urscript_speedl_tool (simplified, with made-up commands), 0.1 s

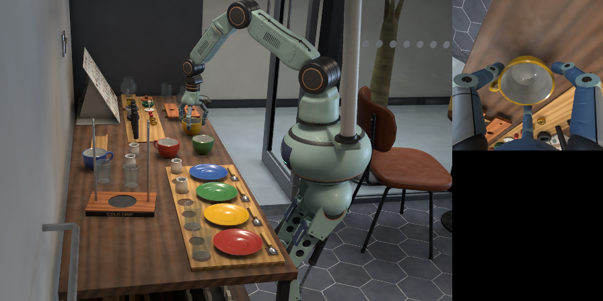R -110 782 2266, 0 100 0, -93 0 -37, 89, tips 0 -51 147, 46 26 147, -46 27 147. Base. Camera 834, 2 37 93, 100 -5 0

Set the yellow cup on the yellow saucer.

speedl(in_tool([-0.001, 0.001, 0.006, 0.00, 0.00, 0.00]), a=5)
rq_move(105)
set_thumb([0.000, -0.088, 0.001])
set_index([0.034, 0.026, 0.000])
set_middle([-0.047, 0.021, 0.000])
set_base([0.000, 0.000, 0.00])
